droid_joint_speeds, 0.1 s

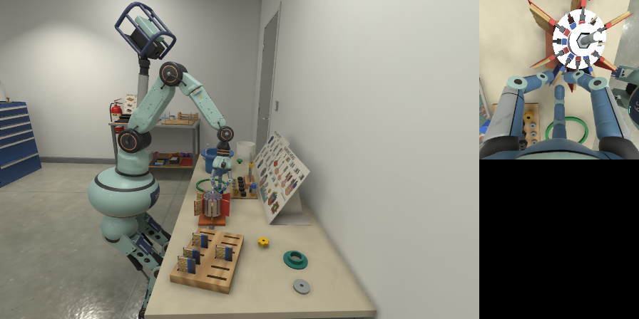R joints 11 19 114 -23 41 -146, 394 -151 129, -7 -28 -96, -89 44 -6, 18, tips 0 -19 146, 14 9 146, -14 9 145. Torso joints 247. Base. Camera 407 -1137 612, 7 94 -33, 100 -6 5

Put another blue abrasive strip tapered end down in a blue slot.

[0.22, -0.40, -0.04, 0.29, 0.24, 0.38, 0.79, 0.000, 0.000, 0.000, 0.000, 0.000, 0.000, 0.000, 0.000, 0.000, 0.000, 0.000, 0.000, 0.00]
